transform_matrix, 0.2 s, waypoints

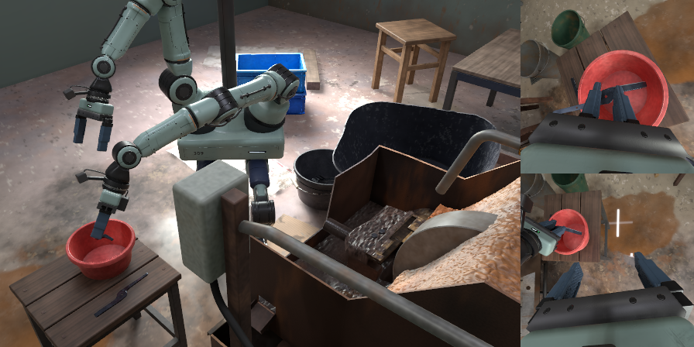R 227 -404 292, 44 -23 -87, -56 -82 -7, 94. L 464 -350 156, 44 -39 -81, -90 -18 -40, 25. Camera 1415 55 1007, -82 3 -58, 4 100 0
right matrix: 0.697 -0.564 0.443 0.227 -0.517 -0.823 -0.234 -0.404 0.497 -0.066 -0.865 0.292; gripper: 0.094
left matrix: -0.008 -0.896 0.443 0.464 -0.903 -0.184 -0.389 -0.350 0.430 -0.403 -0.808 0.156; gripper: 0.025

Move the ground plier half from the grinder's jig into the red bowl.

right matrix: 0.697 -0.564 0.443 0.228 -0.517 -0.823 -0.234 -0.404 0.497 -0.066 -0.865 0.292
left matrix: -0.004 -0.899 0.439 0.462 -0.900 -0.188 -0.394 -0.351 0.436 -0.397 -0.808 0.117; gripper: 0.001
